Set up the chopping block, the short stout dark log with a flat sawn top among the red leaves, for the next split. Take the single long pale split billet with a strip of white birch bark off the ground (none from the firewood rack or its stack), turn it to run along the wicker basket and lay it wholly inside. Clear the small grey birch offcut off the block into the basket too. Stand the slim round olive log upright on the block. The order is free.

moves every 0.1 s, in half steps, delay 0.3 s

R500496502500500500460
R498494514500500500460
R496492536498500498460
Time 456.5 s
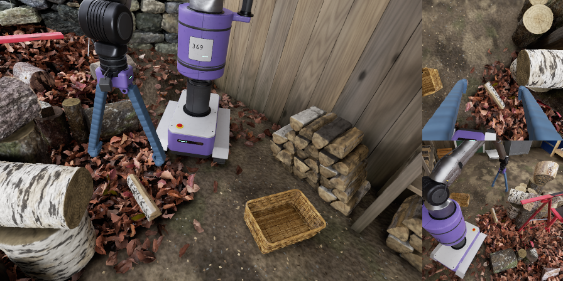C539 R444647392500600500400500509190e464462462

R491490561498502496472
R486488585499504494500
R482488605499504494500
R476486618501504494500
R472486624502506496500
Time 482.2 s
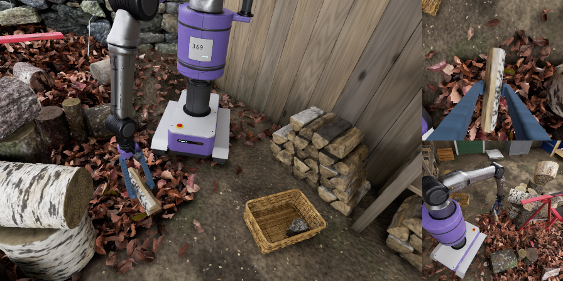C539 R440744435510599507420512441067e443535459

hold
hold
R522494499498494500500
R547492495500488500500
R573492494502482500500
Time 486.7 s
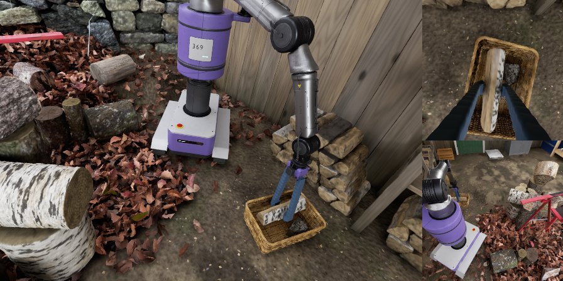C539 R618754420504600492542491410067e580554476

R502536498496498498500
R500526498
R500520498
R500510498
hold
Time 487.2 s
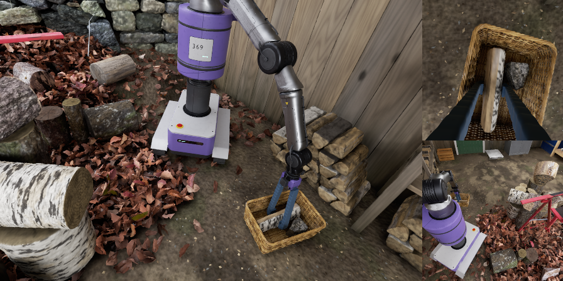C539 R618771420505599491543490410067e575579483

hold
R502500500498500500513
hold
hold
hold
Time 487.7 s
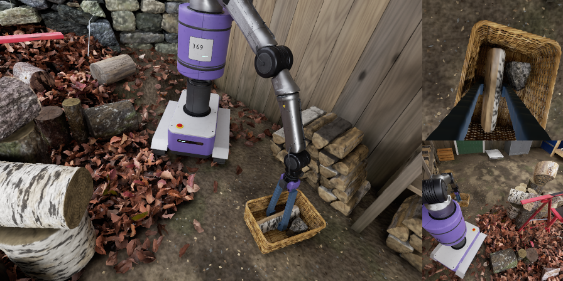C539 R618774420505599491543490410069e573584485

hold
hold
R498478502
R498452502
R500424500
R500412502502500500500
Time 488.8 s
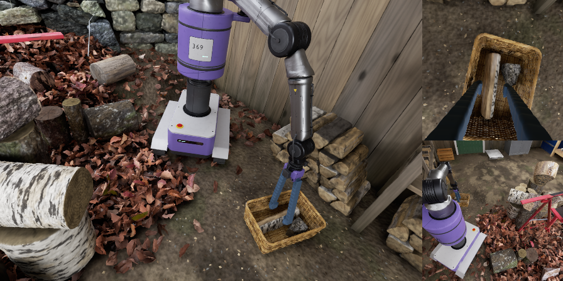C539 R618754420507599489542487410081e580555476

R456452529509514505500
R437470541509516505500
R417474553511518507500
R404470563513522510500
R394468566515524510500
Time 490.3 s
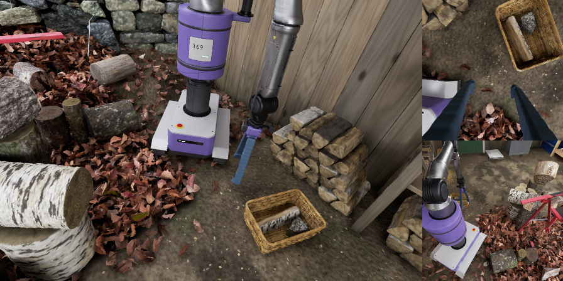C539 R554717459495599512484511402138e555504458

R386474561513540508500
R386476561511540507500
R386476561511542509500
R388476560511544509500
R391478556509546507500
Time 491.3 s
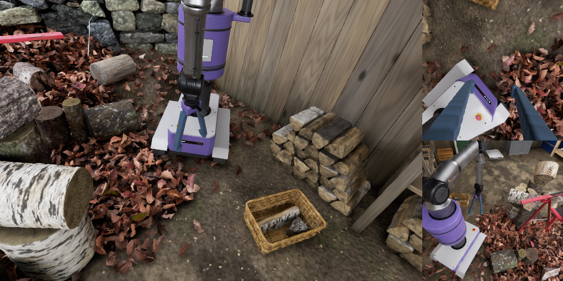C539 R492705492504595531420521445138e487496448

R409486542505542509500
R409484542505542509500
R409484540503542506500
R405486539501542506500
R405486539503542508500
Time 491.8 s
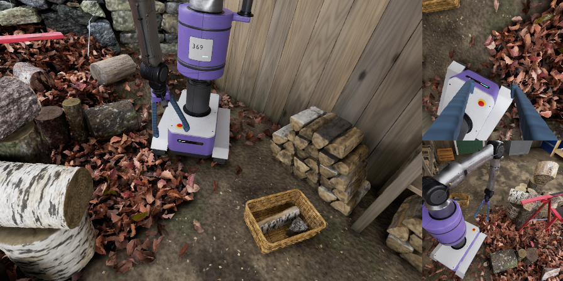C539 R465701504514594532403520484138e446494459

R405486541503542510500
R398486543501544510500
R394486542501544510500
R388486543501544510500
R382486545501544512500
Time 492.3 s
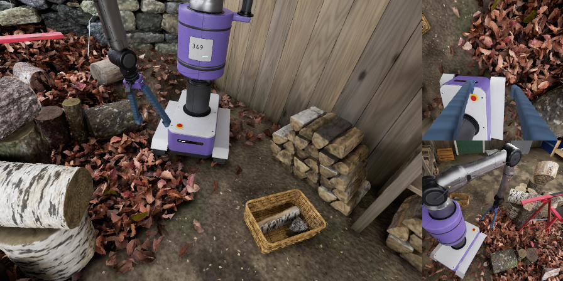C539 R439697516522594526404515525138e410490481

R380486547501542512500
R378486544502542514500
R376488544502540514500
R378488544500536514500
R376490544500536514500
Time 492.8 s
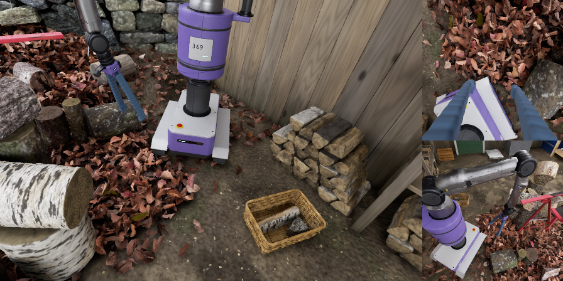C539 R408694528523596514423509563138e384484513

R376490544500534516500
R374490542500532516500
R374490542500532516500
R374492542500530516500
R376492542500528516500
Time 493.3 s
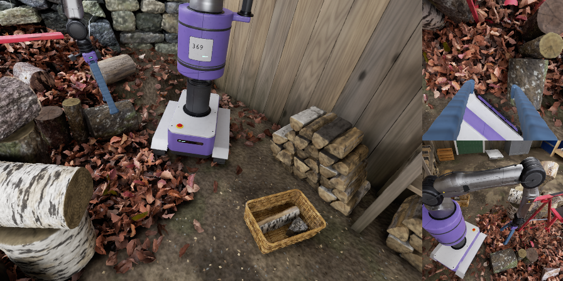C539 R374692540517598506451503587138e371480540

R375492540500528516500
R375494540500528516500
R383494537500524516500
R394496532500520516500
R414496526500518514500
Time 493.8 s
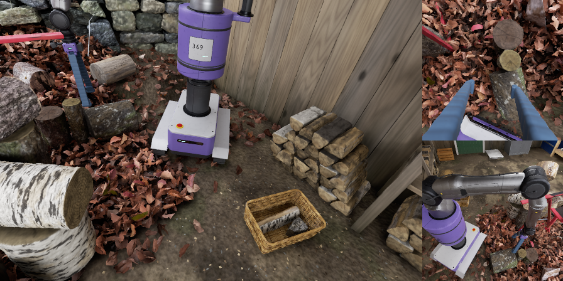C539 R339690551506600502478500598138e366481557

R437498519499512510500
R462496512499506508500
R485498504
R498498500
hold
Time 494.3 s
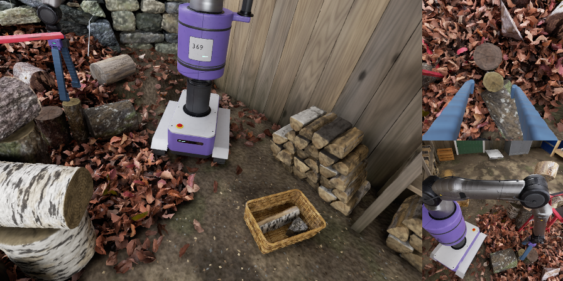C539 R313689559497600500497500600138e363486567

hold
R498516498
R498538498
R498560500
R496568500500498502500
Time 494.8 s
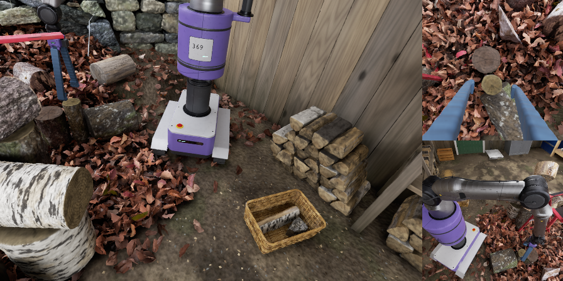C539 R311689560495600500497500600138e363486567

R496574500
R496568500
R498554500
R500542500
R498530500
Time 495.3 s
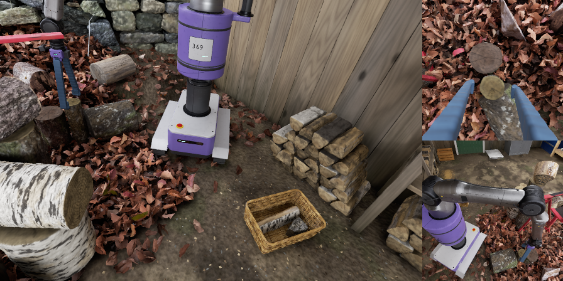C539 R310706559495600500497499600138e360501566

R500526500
R498512500
hold
R500498500
R500498500500500500460
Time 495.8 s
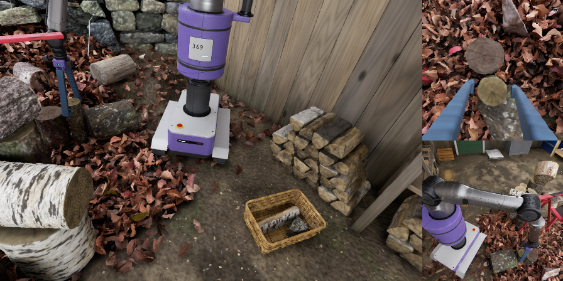C539 R310717559495600500497499600138e359513566

R500498500500500500460
R500498500500500500460
R500498502500500500460
R500498502500500500490
R500498502498500500490
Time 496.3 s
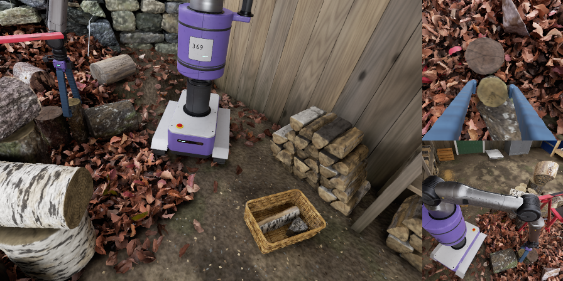C539 R310718559494600500497500600110e359513566

R500498502500500500490
hold
hold
hold
R502498502498500500500
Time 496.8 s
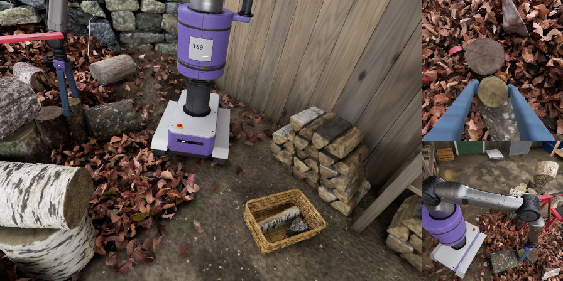C539 R310718559494600500497499600107e359513566

hold
hold
hold
R504480498
R507458495
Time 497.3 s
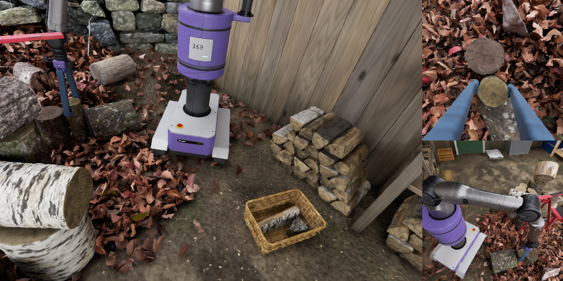C539 R310718559494600500496499600107e359513566

R504426486
R504400480
R509376477
R508370481
R506366487
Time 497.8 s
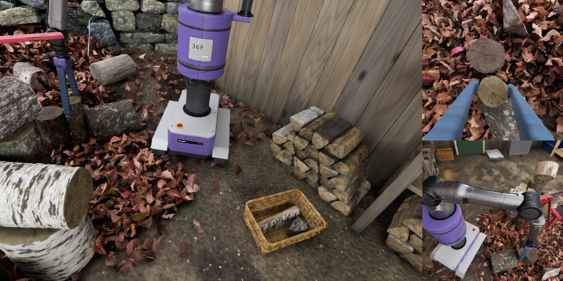C539 R311712558494600500497500600107e360506565

R503368490
R501362494
R498362498
R498374502
R498390502
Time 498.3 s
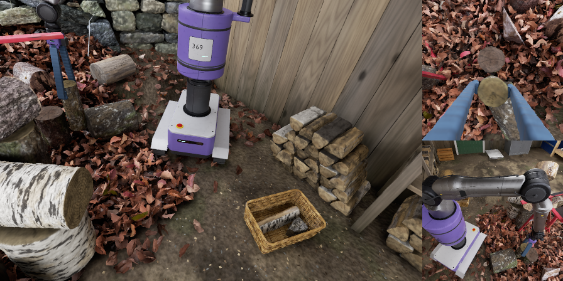C539 R314682553494600501497499600107e366478562

R496416500
R498436500
R500462502
hold
R500486500
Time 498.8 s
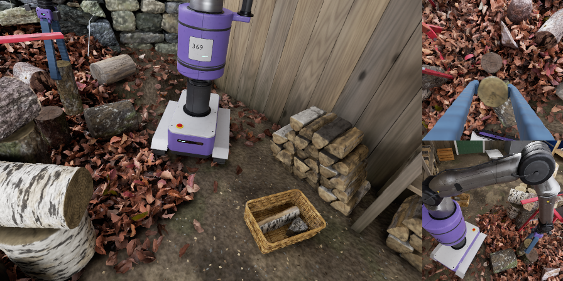C539 R313654553494600500496499600107e374455563

hold
hold
hold
R488486499
R473486493
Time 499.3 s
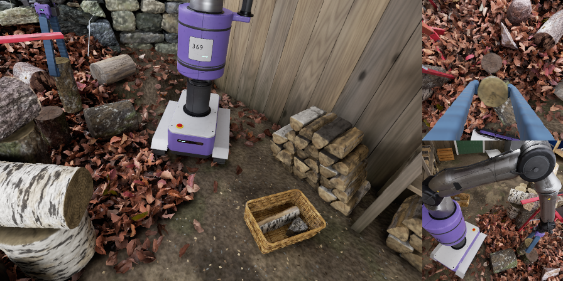C539 R313651553494600500496500600107e375453564

R460486493
R454486495
R447486492
R439488489
R435488488
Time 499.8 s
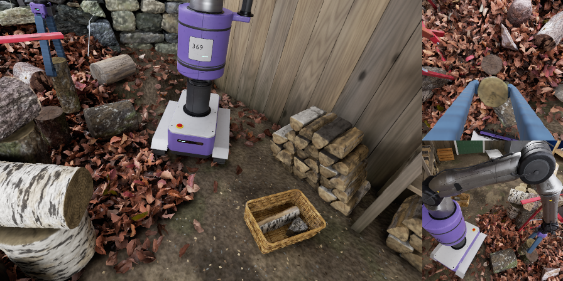C539 R308651552495600500496500600107e374456564

R435488490
R439486491
R443486491
R449486492
R457488493
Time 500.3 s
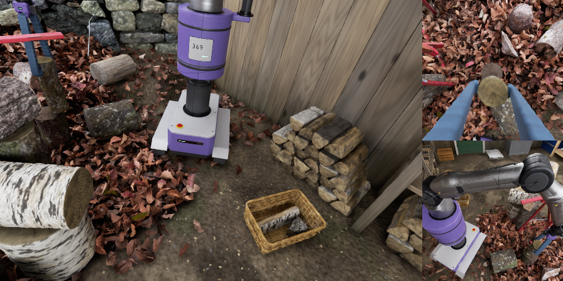C539 R292652549496600500497500600107e369467564

R468490496
R480496498
R492502499
R498506500
R500506500
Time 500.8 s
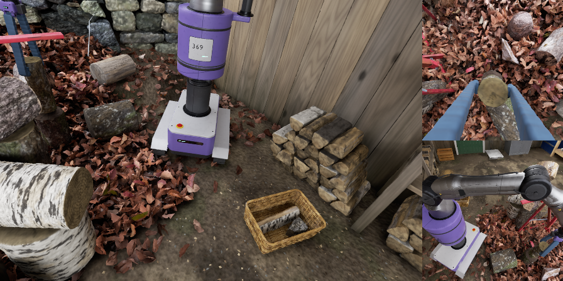C539 R279652547495600500497500600107e366477563

R500502500
R500494500
hold
hold
R502498502500500500531
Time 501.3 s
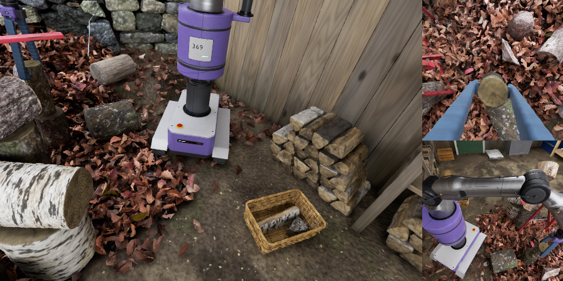C539 R277658547495600500497500600107e365482563

hold
hold
hold
R504488500
R504464500
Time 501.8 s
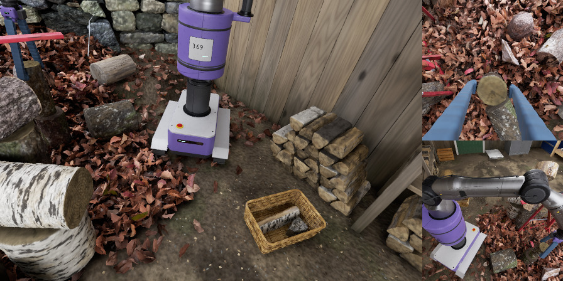C539 R277657547494600500496500600136e365481563

R504434498
R508414501
R524408503
R545414509
R565426512
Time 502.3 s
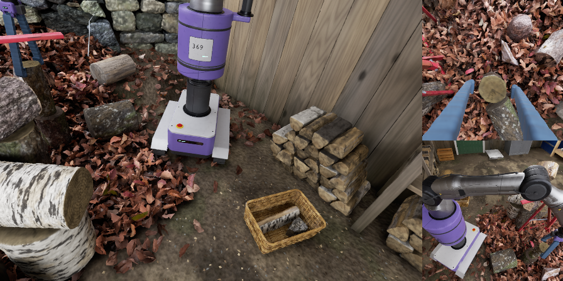C539 R278650547494600500497500600138e366475563

R579438515
R577452515
R557466513
R533480508
R514490504
